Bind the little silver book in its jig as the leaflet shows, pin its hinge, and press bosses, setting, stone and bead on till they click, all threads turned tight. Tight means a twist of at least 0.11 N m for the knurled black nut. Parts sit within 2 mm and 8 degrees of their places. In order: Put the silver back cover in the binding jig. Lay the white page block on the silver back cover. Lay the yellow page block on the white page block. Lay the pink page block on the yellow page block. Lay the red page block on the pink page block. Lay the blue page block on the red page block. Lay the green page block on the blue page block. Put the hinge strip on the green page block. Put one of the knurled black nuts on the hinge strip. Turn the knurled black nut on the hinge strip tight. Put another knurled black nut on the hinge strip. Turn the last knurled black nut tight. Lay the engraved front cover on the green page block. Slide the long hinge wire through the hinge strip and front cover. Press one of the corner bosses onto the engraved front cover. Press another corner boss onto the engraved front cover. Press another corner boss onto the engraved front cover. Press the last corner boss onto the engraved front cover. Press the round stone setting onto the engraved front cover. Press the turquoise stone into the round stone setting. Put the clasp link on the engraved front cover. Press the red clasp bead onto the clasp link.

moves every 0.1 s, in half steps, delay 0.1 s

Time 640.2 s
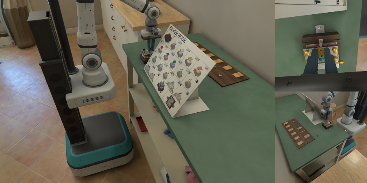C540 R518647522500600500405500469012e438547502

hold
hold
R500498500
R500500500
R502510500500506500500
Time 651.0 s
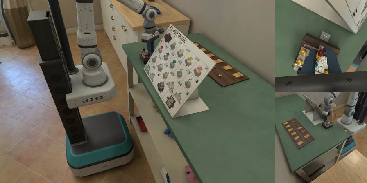C540 R519650520507600493433500426020e437547502

R498482502
R497464506502502500535
R493446521505502505500
R489440537507500509540
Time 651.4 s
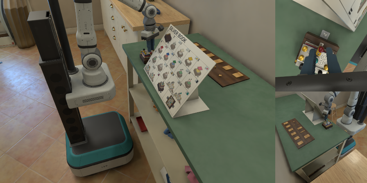C540 R518645521507600494432500426020e435547502

R486448540509500509540
R489462533507500507540
R493478519505500505540
R496490512
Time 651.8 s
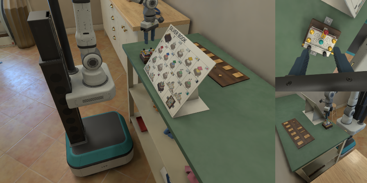C540 R516634529501600499433500426053e432546501

hold
hold
hold
hold
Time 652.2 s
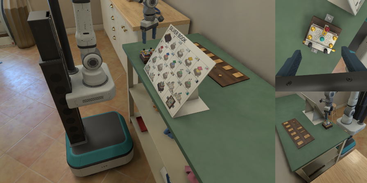C540 R515634529500600500433500426080e432546501

hold
hold
hold
hold
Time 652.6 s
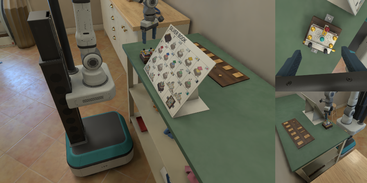C540 R516634529500600500433500426080e432546501

hold
hold
hold
hold
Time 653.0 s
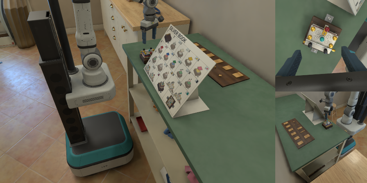C540 R516634529500600500433500426080e432546501

done
